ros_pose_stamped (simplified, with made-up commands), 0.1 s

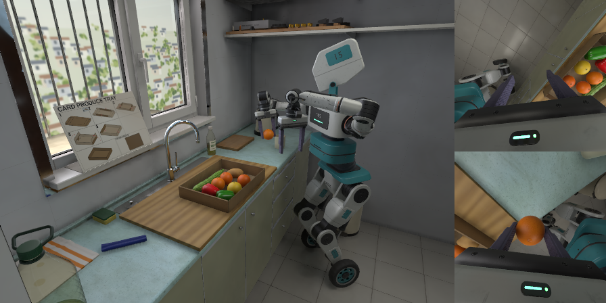R 375 -202 189, -9 21 -97, -100 1 9, 71. L 439 262 272, 0 0 -100, 100 -1 0, 89. Base. Camera 998 1401 761, -20 -91 -37, -97 22 -3
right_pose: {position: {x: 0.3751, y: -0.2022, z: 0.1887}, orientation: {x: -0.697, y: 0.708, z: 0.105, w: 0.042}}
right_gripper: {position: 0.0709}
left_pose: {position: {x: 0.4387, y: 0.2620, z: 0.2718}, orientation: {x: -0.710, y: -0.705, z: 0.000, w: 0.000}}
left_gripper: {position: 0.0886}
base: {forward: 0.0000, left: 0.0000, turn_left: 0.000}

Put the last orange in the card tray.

right_pose: {position: {x: 0.4140, y: -0.1525, z: 0.1936}, orientation: {x: -0.699, y: 0.705, z: 0.113, w: 0.040}}
right_gripper: {position: 0.0666}
left_pose: {position: {x: 0.4386, y: 0.2621, z: 0.2725}, orientation: {x: -0.710, y: -0.705, z: 0.001, w: 0.000}}
base: {forward: 0.0000, left: 0.0001, turn_left: 0.000}
